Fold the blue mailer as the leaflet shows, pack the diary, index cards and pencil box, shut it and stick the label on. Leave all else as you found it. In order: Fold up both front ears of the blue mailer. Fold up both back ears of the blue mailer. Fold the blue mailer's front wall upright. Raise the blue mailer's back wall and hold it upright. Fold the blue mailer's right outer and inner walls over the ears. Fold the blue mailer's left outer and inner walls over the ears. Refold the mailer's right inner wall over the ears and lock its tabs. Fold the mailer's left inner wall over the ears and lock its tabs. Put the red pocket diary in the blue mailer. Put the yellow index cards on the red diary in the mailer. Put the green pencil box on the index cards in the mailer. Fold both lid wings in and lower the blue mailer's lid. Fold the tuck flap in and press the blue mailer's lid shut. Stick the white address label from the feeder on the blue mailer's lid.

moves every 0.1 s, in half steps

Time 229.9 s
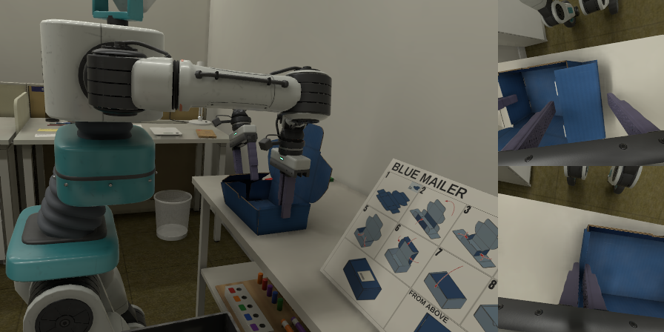C515 R530597492500600500457501590008e525510420 L504592547518591462461542582104e418523584

L502500497
L507492483
L512484469
L514480466
L514484470500500500466
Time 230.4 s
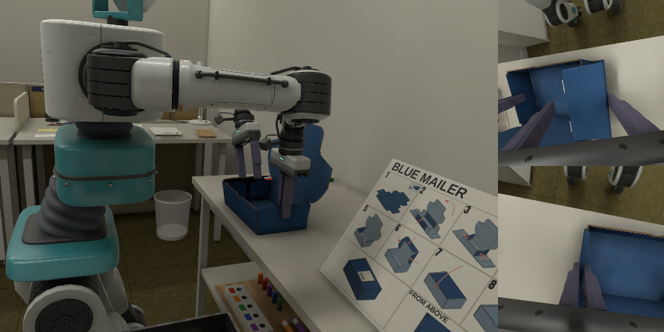C515 R530597492500600500457501590008e525510420 L506589541518591462461542582104e421523583

hold
L503502495
L504502491
L507502483502500501470
L506504487513500506500e526486494
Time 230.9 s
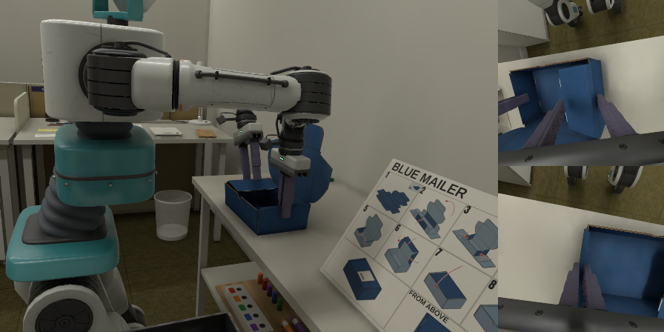C515 R530597492501600499457501590008e525510419 L508589538517592464460539583065e424523583

L501510498525500513495
L499512502531500515500
L498512503531500515492
L496512509533500516500
L496514509531500515500
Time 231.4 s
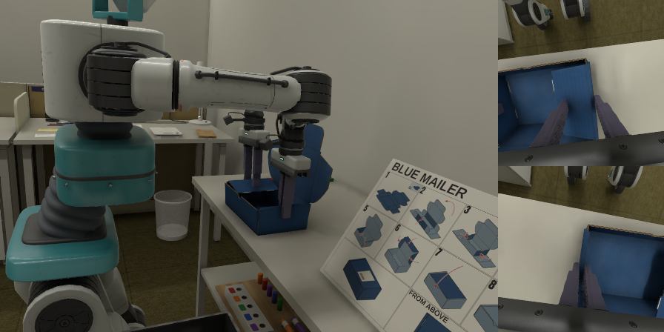C515 R530597491501600499457501590008e525510419 L507592539503600493457507590053e437518578

L497524508520500509500
L499536504508500503500
L499542502
L500538500500500500500
L500534500
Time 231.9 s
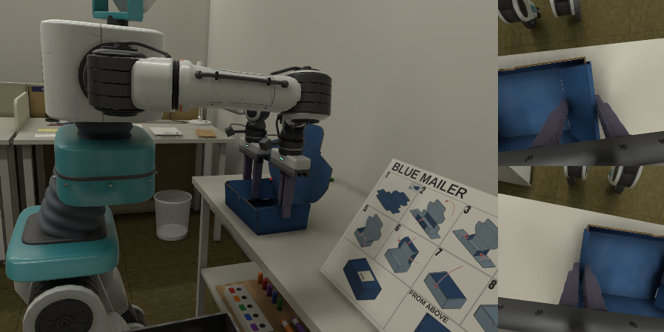C515 R530597492500600499457501590008e525510419 L507601540500600500457500590053e442521575

L500530500500500500486
L498520506
L495506511500500500473
L495500514
L497498508500500500490
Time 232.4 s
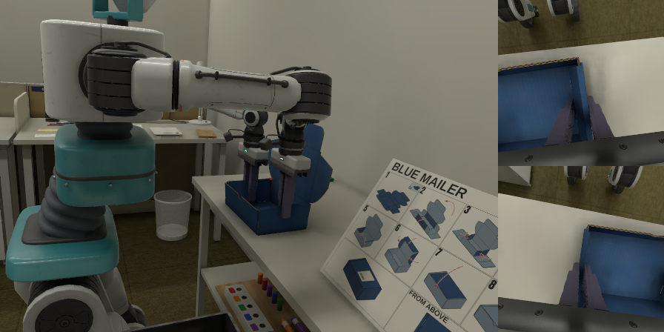C515 R530597491500600499457501590008e525510419 L506605542499600500457500590020e440523575

L496498509500500500490
L497496508500500500490
L497498508500500500492
L500498503500500500495
L500498503500500500495
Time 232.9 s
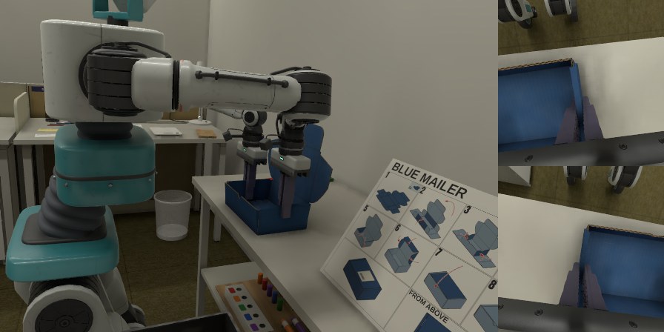C515 R530597492500600500457500591008e525510420 L505605544499600500457500590009e439523576

hold
L500498500
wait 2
L502506501
L502512501e500498500
L500518503
L500526503
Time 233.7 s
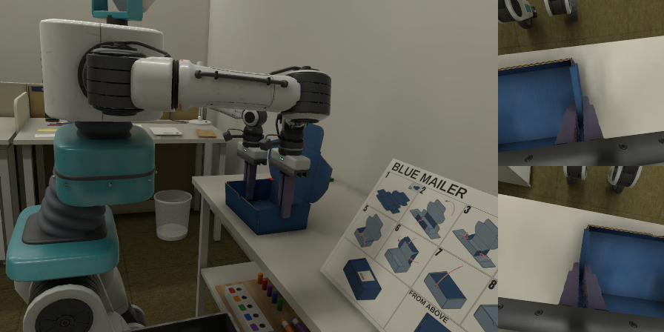C515 R530597492500600500458501591008e525510420 L505605544500600500458500591009e440522576

L500532503
L500538503
L500540503
R503500500 L500536500500498500500
R502500501 L499526502
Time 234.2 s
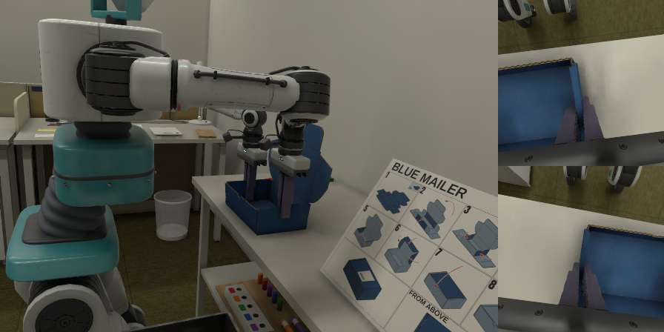C515 R530597492500600500458500591008e525510420 L506606544500600500458500591009e440523576

L499516502499498502517
L499514502
hold
hold
L497492500
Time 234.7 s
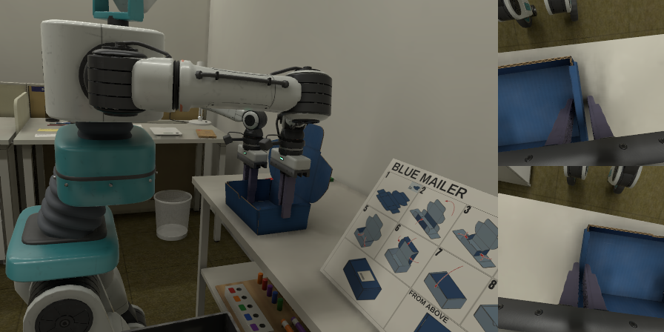C515 R530597492500600500457501590008e525510420 L506608544500600500457500590026e440524575

L497454500
L500414500
L502406501
L498422503502500501500e498462506
L496454509509500504500e508470499
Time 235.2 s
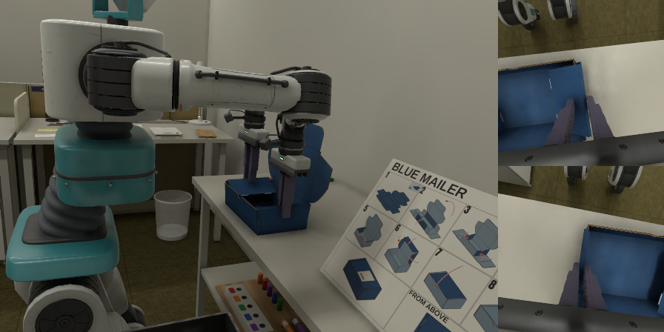C515 R530597492500600499457501590008e525510420 L505589544500600500457500590026e438516578

R500502500498500499500 L494486513517500507500e523480489
L492500514520500509500e529492484
L494504515520500509500e526496484
L496514509513500506500
L499524504503500502500
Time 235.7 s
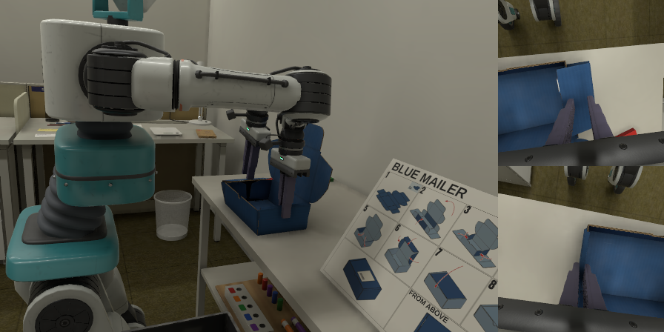C515 R530597492501600499457501590008e525510420 L504588548493598516458482589026e444513574

L498526503
L498532506
L497538508
L496540509
L495540511
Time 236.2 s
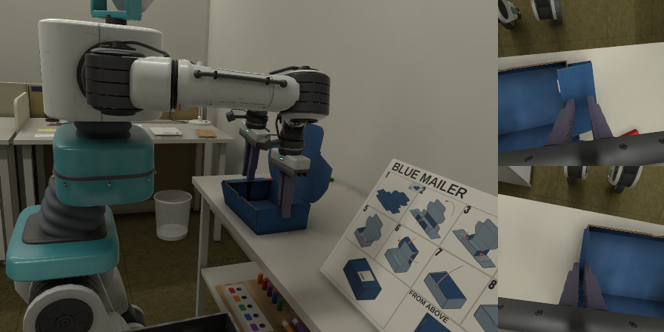C515 R530596492501600499458501591008e525510420 L504589547494599514458485589026e443514575

L495540511
hold
hold
hold
L495506511505500503540
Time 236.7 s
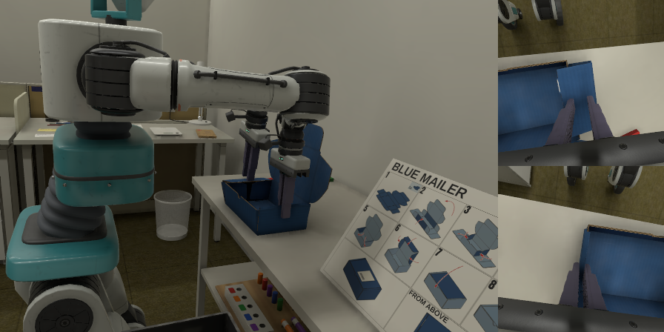C515 R530597492501600499458501591008e525510420 L504589547494599514458485590026e443514575

L494472513505500503540
L497442505503500502540
L500428500500500500540
L497464508491500496540
L493504517478500489528e450504529
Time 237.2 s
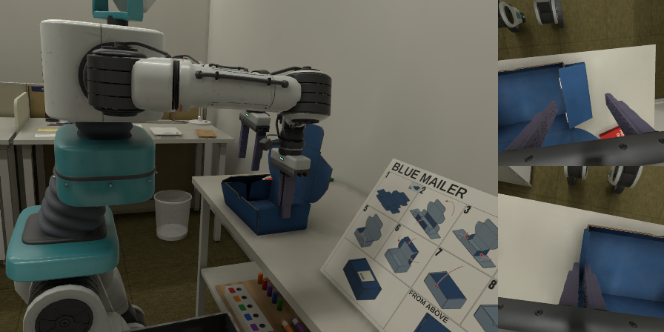C515 R530597492501600499457501590008e525510420 L503578550495599510458489590104e441510577

L491526516472500488500e438514532
L496528509470500486500
L500530500470500486500
L503532495470498486500
L507534490473498486500
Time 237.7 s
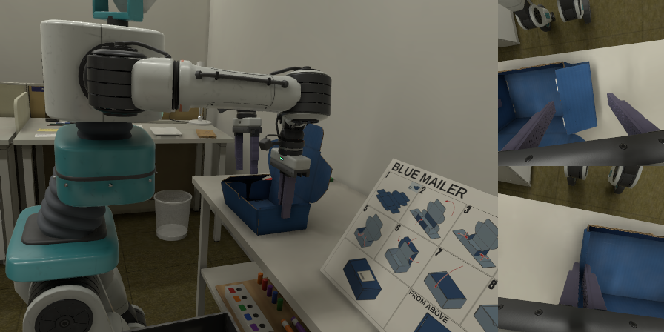C515 R530597492501600499457501590008e525510420 L502585551507598484458517589104e426516583

L508532486473500486500
L508530481470500486500
L509528484472500488500
L506518492484500491500
hold
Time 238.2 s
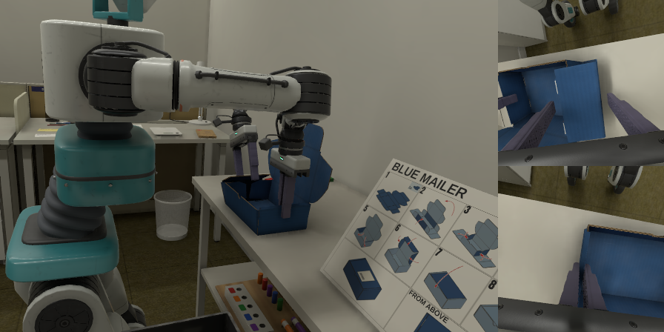C515 R530597492501600499457501590008e525510420 L504593547518591462461542582104e419522584

hold
L507492483
L514484466
L515480464
L512484472500500500466
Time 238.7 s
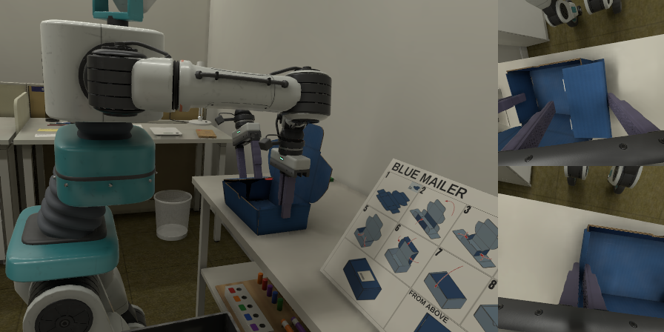C515 R530597492501600499457501590008e525510420 L507589541518591462461542582104e421522584

L508492486
L503502495
L506502492
L507500483502500501476e515494496
L504504488514500508500e530486492
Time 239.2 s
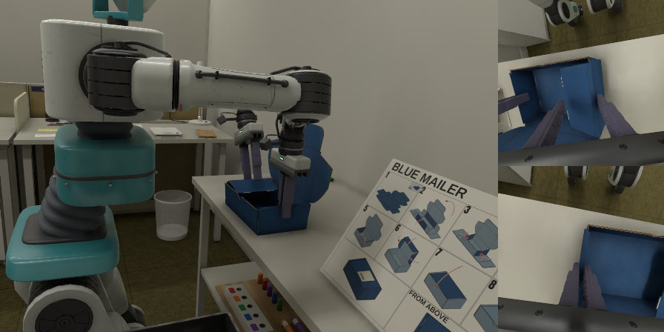C515 R530597491501600499457501590008e525510420 L508589538517592464461540583065e424521583

L500510497525500513495e544484487
L499512502531500515500
L499512504531500515492
L497512508533500516500
L497514508531500515500
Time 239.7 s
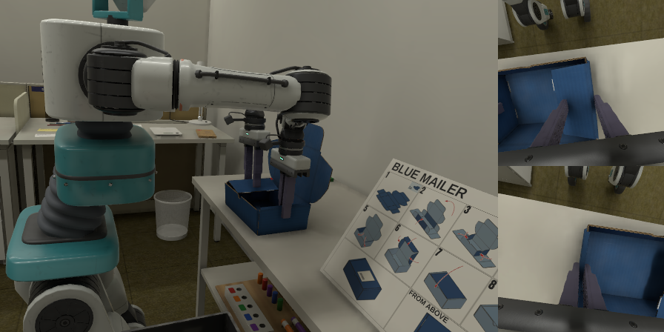C515 R530597491501600499457501590008e525510420 L508592539503600493457507590052e438517578

L497526508520500509500
L498538506509500504500
L499540502
L500538500
L500534500
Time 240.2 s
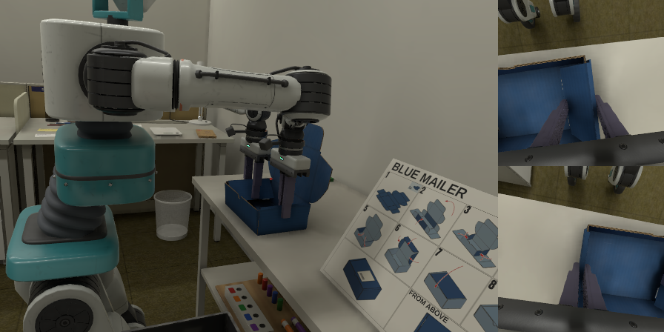C515 R530597492501600499457501590008e525510420 L507601540500600500457500590052e442520574

L500530500500500500486
L498518506
L496508509500500500474
L494502513
L497496508498500499486
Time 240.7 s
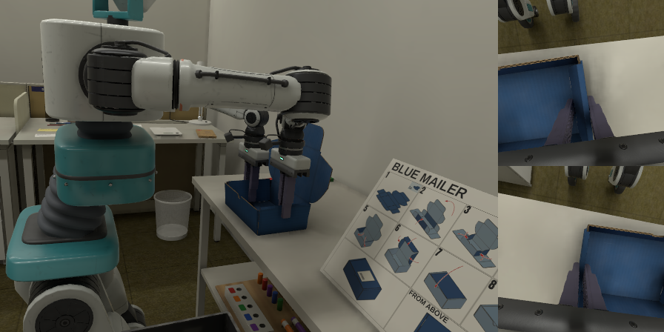C515 R530597492501600499457501590008e525510420 L506605542499600500457500590027e441522575

L496496509e493490507
L498496506498500499492
L498498506500500500493
L500496503
hold
hold
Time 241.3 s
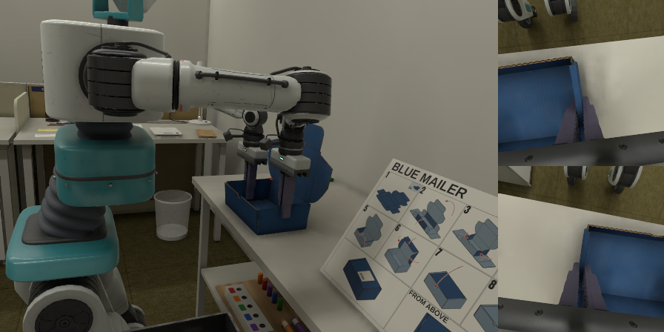C515 R530597492500600499457501590008e525510420 L505605544499600500457499590009e440521576

L500498500
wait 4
L500498500
hold
hold
L500504500498500499496
L500512500
L499516502
L499524502
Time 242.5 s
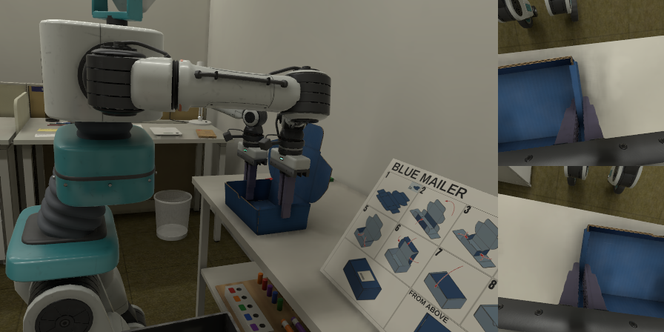C515 R530597492501600499457501590008e525510420 L506605544500600500457500590009e440522576

L499530502
L497536500
L497538500
L496536502
L496524502
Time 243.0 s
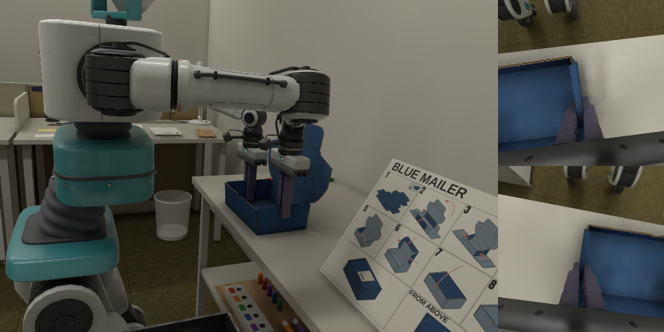C515 R530597492501600499458501591008e525510420 L506606544501600500457500590009e440522576

L496516502499500502517
L497514500
L497512500
hold
hold
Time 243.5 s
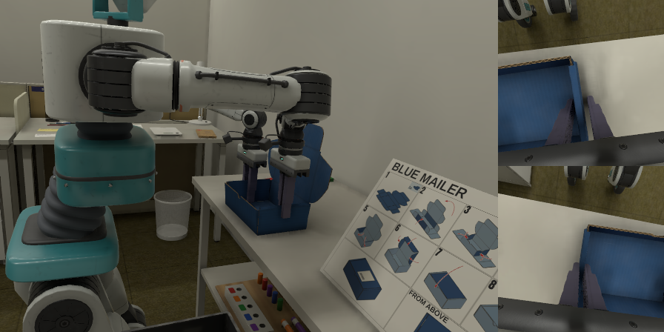C515 R530597492501600499457501590008e525510420 L505607544500600500457500591026e440523576

hold
L500494500
L499456502
L499414502
L499406502e496454509
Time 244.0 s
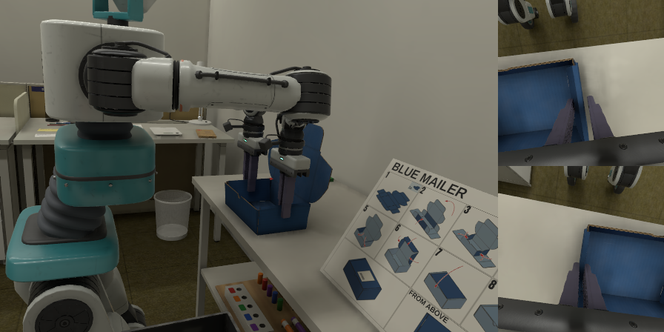C515 R530597492500600500457501590008e525510420 L505595544500600500457500591027e439519577

L498422503502500501500
L496456509509500504500
L496486512516498509500
L495500514519500511500
L495502514520500509500
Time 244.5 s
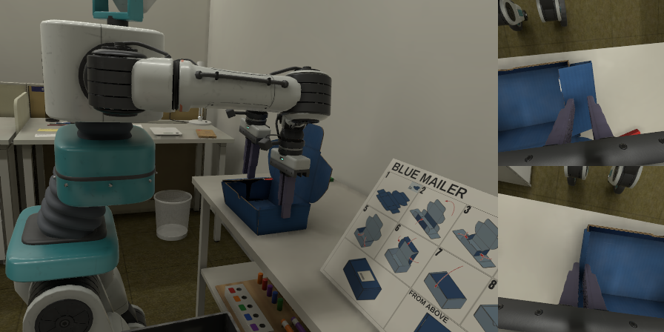C515 R530597492501600499457501590008e525510420 L504586547495599510457489590026e442512576

L496514509513500506500
L497526505
L498528503
L497532505
L494536508502500501500
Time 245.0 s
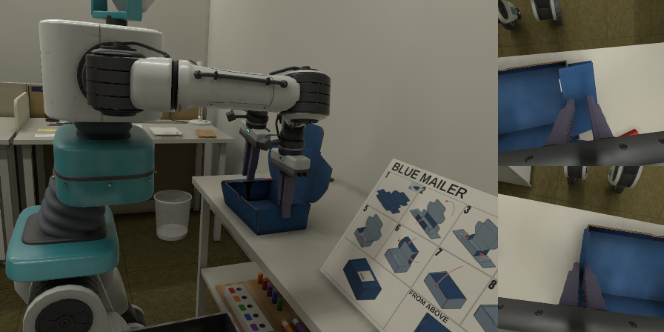C515 R530597492501600499457501590008e525510420 L504588547493599515458484589026e444513574

L493540510
L495540511
hold
hold
L495512507497500500500
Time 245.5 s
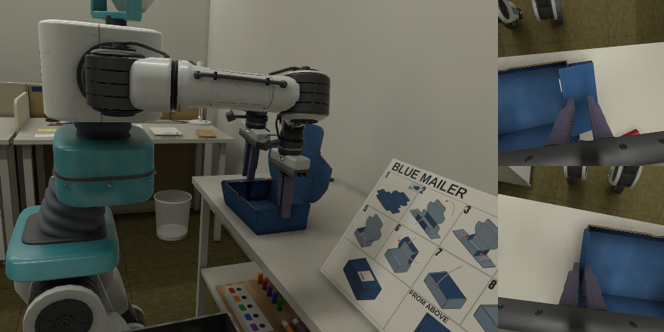C515 R530597492501600499458501591008e525510420 L504589547494599513458486589026e443513575

L500488497490500497474
L512484472481500492500e487496508
L526490442473500486500e492504504
L530508433469500485500e489516505
L533522433467500484500
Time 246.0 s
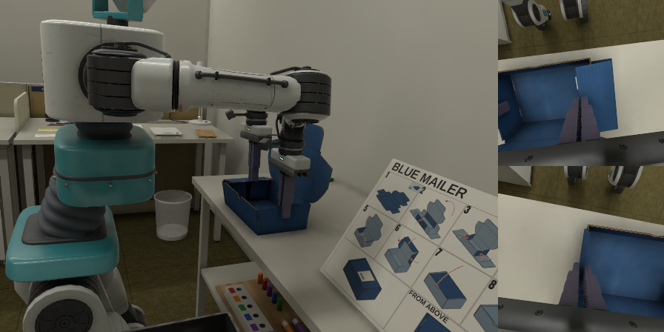C515 R530597492501600499457501590008e525510420 L509588535504599490457511590000e440515577

L533522433467500484500
L532516430466500483500
L532510430466500483500
L532504430467500484500
L534504428467500484500
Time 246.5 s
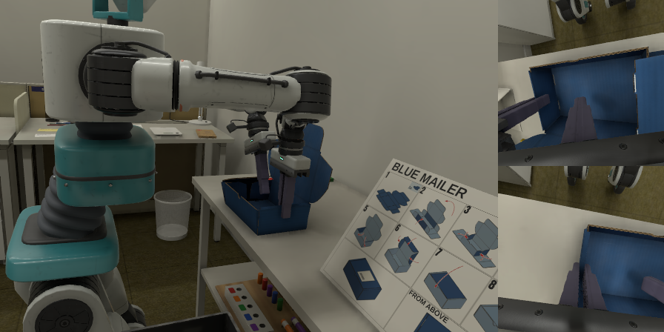C515 R530597492501600499457501590008e525510420 L518591516519590460462544581000e438525576

L534510431467500484500e497538490
L531522439467500484500e496542488
L528532444467500484500
L523540450469500485500
L520542458470500486500
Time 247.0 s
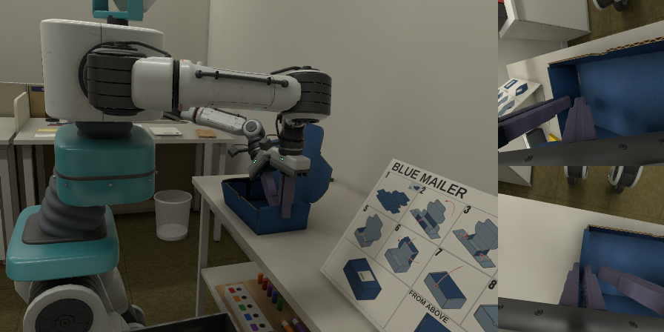C515 R530597492501600499457501590008e525510420 L525598501529572437469569565000e437538572

L515536464478500489500
L510530475487498494500
L509522484
L504516491
L501508496
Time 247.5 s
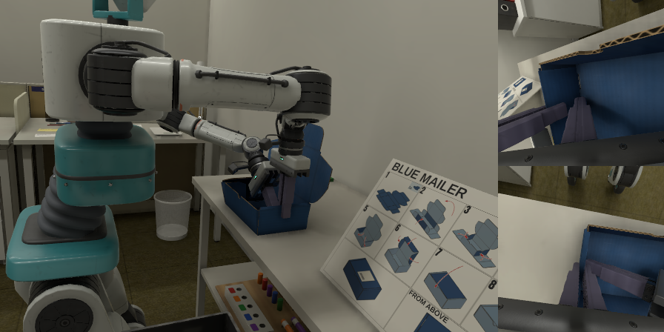C515 R530597492501600499457501590008e525510420 L528606494533563430473578557000e437547567

L500504500
hold
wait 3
R500502500497500500510
R500502500497500500508
R500502500
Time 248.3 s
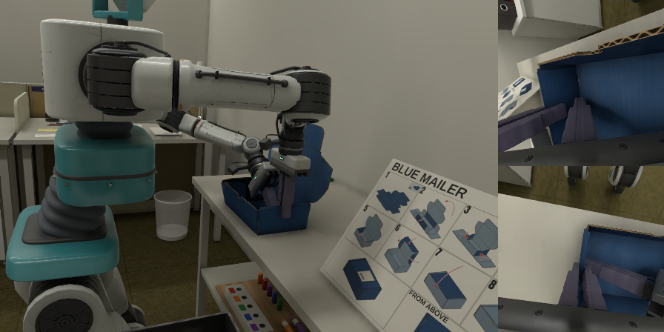C515 R530597492500600499457501590018e525510420 L528606495533563430473578557000e437547566

hold
R500500500500500500500
hold
R499488502
R499470502
